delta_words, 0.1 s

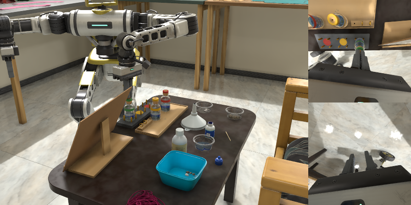R -613 414 1292, -1 100 0, -45 0 90, 30. L -104 460 1158, 0 100 -1, -66 -1 -75, 2. Base. Camera 586, 0 39 92, 100 1 0

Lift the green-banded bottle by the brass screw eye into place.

R right 0 L down 1 tipaway 0 open 20 B500500500
